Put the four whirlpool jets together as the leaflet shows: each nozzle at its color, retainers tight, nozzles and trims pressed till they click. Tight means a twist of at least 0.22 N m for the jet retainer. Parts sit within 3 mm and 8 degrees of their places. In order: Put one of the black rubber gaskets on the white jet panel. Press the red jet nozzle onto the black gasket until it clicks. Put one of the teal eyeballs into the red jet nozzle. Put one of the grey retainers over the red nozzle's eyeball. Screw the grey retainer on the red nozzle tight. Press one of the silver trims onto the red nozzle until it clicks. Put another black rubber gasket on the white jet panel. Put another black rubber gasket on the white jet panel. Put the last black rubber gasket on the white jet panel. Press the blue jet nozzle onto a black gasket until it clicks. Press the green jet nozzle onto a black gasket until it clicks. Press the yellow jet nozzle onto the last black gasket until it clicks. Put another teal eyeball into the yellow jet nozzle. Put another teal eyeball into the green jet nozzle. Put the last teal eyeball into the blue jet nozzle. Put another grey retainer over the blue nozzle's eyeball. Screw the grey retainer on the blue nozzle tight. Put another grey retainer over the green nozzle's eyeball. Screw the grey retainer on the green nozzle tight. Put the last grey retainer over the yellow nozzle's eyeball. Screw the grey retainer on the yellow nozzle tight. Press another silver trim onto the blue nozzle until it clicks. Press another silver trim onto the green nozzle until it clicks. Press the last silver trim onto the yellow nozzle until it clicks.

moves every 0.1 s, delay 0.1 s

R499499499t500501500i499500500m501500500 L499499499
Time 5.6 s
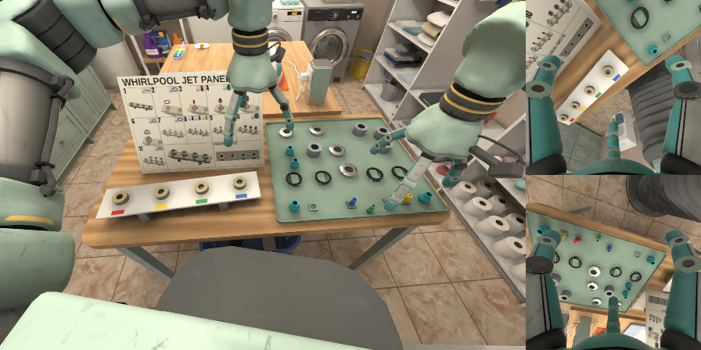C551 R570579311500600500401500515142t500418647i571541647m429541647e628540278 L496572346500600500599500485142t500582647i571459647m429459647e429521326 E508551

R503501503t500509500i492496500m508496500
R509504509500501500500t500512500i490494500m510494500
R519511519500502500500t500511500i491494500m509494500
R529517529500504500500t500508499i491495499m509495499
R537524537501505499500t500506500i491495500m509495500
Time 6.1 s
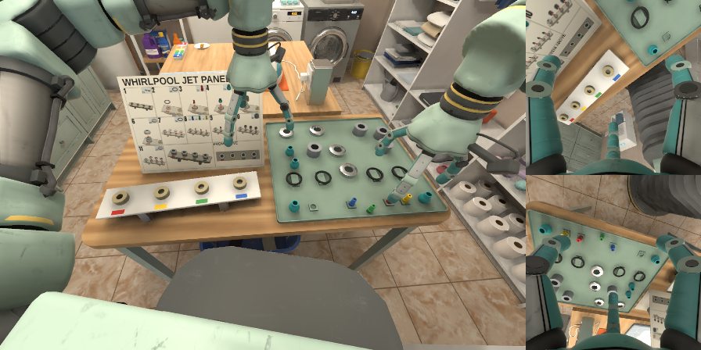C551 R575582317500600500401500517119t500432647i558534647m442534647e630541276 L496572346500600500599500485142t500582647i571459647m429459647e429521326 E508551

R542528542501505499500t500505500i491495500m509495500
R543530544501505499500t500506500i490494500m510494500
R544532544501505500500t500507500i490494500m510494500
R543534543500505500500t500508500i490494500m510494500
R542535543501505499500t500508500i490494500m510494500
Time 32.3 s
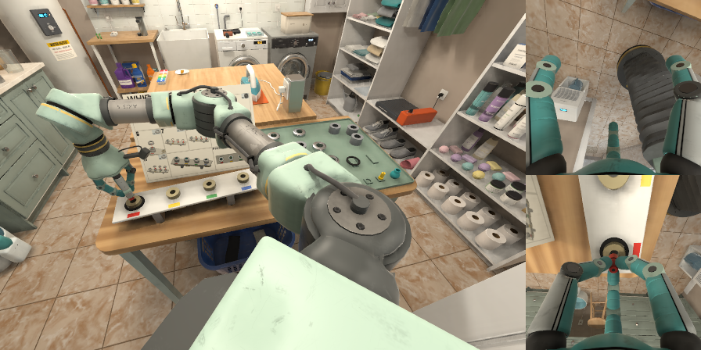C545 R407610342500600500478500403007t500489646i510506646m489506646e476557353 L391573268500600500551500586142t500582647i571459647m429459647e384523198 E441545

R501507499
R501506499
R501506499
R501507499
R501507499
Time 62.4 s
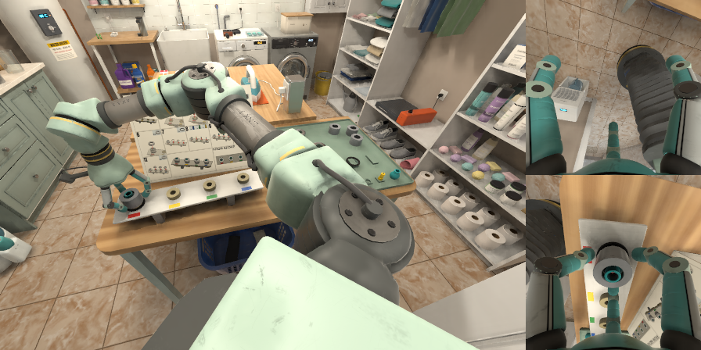C545 R407616342500600500502500600058t500463647i532518647m468518647e476544352 L391574268500600500551500586142t500582647i571459647m429459647e384523198 E441545

R501499499500428500500
R501498499500440500500t500506500i495497500m504498500
R501498499500461500500i496497500m504497500
Rt500501500i496497500m501500500
Rt500504499i497498499m503498499
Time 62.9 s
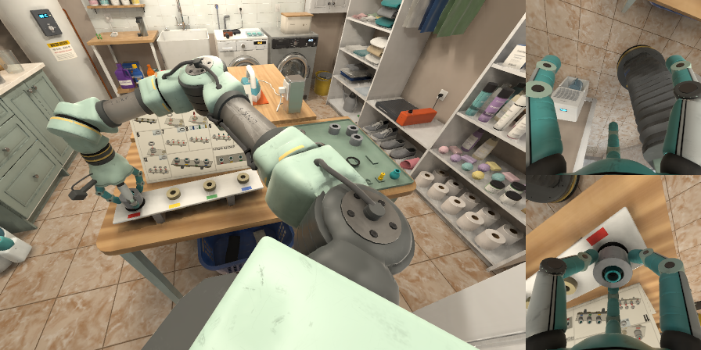C545 R407616342500600500429500570048t500468647i527516647m472516647e475541352 L391574268500600500551500586142t500582647i571459647m429459647e384523198 E441545

Rt500510496i490494496m510494496
Rt500515494i484491493m517491493
R501499499500504500500t500517494i482490492m519490492
R501498500500522500500m518490493e497506499
R501498500500543500500t500515495
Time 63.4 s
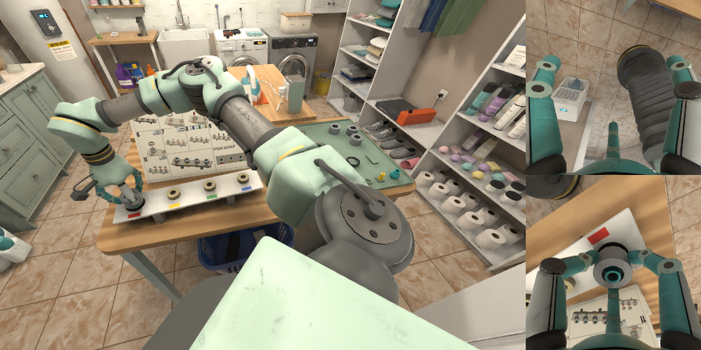C545 R407616342500600500428500570045t500470646i526515646m473516646e475541352 L391574268500600500551500586142t500582647i571459647m429459647e384523198 E441545

R501498500500559500500m517489493
R501498499500567500500
R501498499500569500500
R501498499500570500500
R501498499500570500500
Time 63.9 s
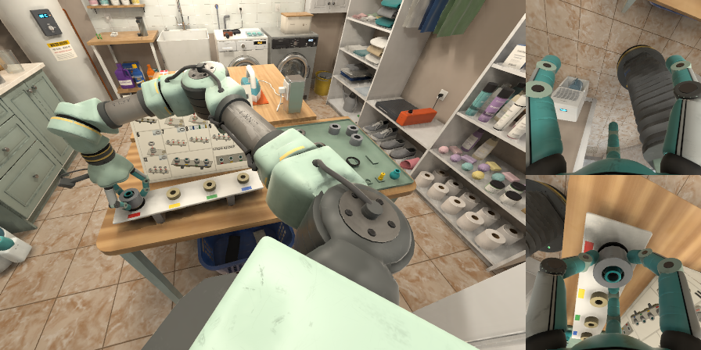C545 R407616342500600500503500600045t500470646i526514646m474516646e476544353 L391574268500600500551500586142t500582647i571459647m429459647e384523198 E441545

R501498499500571500500
R501498499500571500500e498513500
R500498498500571500500
R500498498500570500500
R501498498500570500500i482491492m516488493
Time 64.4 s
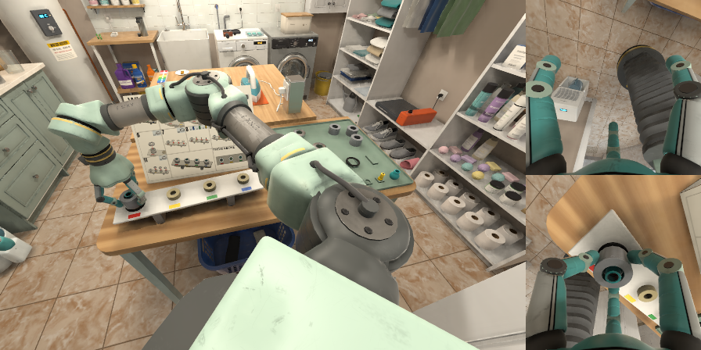C545 R407617342500600500590500544045t500470646i526515646m474516646e476549353 L391574268500600500551500586142t500582647i571459647m429459647e384524198 E441545

R501498499500570500500
R501498498500571500500
R500498498500571500500
R500498498500571500500
R500498498500570500500
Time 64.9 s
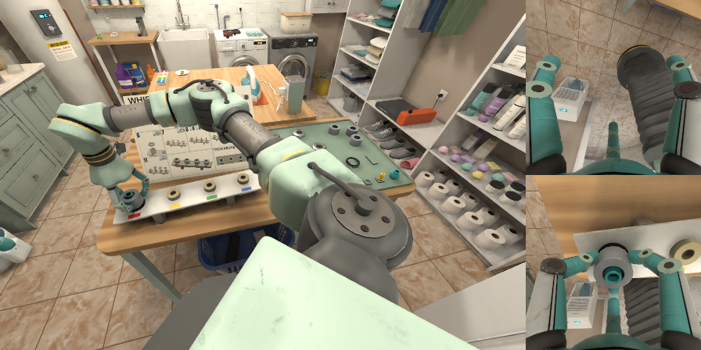C545 R407617342500600500586500449045t500470646i526515646m474516646e476553353 L391574268500600500551500586142t500582647i571459647m429459647e384524198 E441545

R500498498500570500500
R500498498500570500500
R500498498500570500500
R500498498500571500500e496515497
R500498499501571500500
